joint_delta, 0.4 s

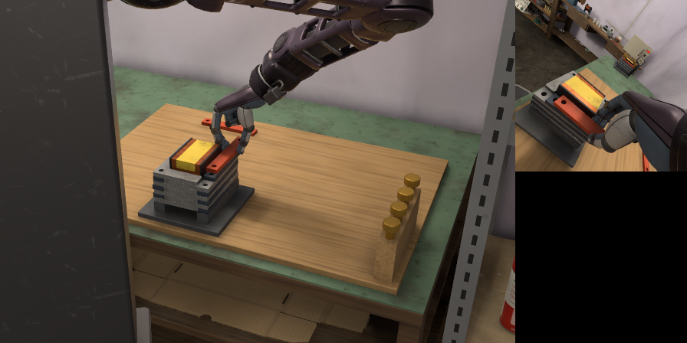R joints 33 78 -72 102 115 -32 -64, 356 -284 110, -5 6 -100, 50 86 3, 16, tips 13 23 105, 20 52 105, 6 51 105, -9 36 47, -19 35 43. Torso joints 798. Base. Camera -719 -152 700, 85 -14 -51, -16 -99 1

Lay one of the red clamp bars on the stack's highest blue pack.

R562484463452480499509516t499494500i500511500m500509500r500499503l501498504 B500500500
